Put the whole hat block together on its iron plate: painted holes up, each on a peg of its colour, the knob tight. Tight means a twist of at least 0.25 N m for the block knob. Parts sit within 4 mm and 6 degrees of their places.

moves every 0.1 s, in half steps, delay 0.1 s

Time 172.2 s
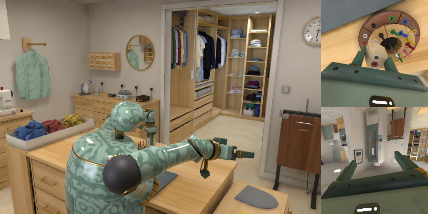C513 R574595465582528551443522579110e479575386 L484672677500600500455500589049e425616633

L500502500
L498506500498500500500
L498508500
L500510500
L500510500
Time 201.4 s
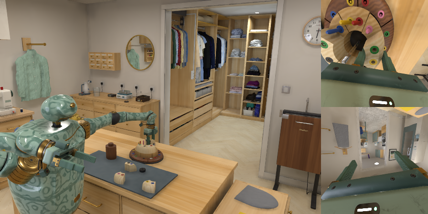C513 R444595440595528489504522597110e320575436 L484685703500600499562501578042e419623671

hold
L500500500500500500500
hold
hold
hold
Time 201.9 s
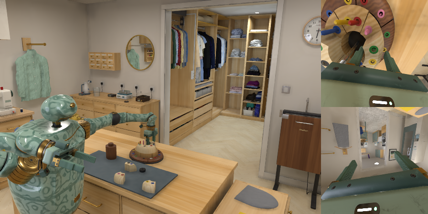C513 R444595439595528489504522597110e320575436 L484687703500600499562500578057e420623670

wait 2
L498494502
L498472500
L498446500
L500416500
L498400496500504500500
L491412477500524500500
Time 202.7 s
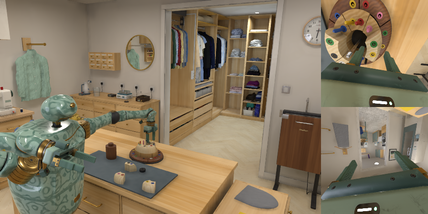C513 R444595440595528489504522597110e320575436 L484676704500600500562500578057e419620671

L480434460500548502513
L476462449500564502500
L473486441500572502500
L471502438500574502500
L471508438500574502500
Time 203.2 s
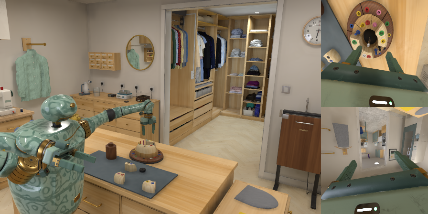C513 R444595439595528489504522597110e320575436 L479661693500600500590500543070e410618675

L473512439498576502500
L473514439498576502500
L473516439498574500500
L471518438498574500500
L471522438500576502500e475510503
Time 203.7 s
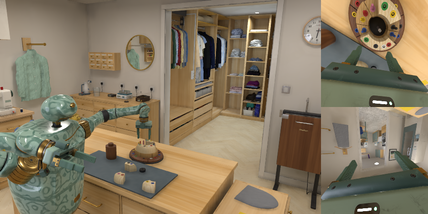C513 R444595439595528489504522597110e320575436 L471664677500600500597500475070e400621677

L473522439500576502500e482510502
Re500500496 L473522439498574502500e482510502
L473524439498574502500
L473524439498574500500
L471526438500574500500
